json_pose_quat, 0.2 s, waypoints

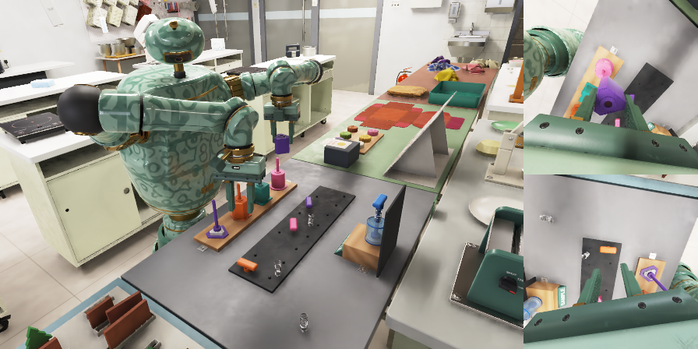R 497 -210 191, 3 -10 -99, -93 -37 1, 35. L 370 172 205, 1 1 -100, 95 32 1, 46. Base. Camera 943 -707 616, -54 71 -46, 81 59 -5
{"right": {"position": [0.497, -0.210, 0.191], "rotation": [0.034, 0.825, -0.562, 0.041], "gripper": 0.035}, "left": {"position": [0.370, 0.172, 0.205], "rotation": [0.001, 0.584, 0.812, 0.005], "gripper": 0.046}, "base": [0.000, 0.000, 0.000]}

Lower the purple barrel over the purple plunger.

{"right": {"position": [0.545, -0.228, 0.179], "rotation": [0.037, 0.867, -0.493, 0.064]}, "left": {"position": [0.366, 0.117, 0.216], "rotation": [0.001, 0.607, 0.795, -0.001], "gripper": 0.038}}
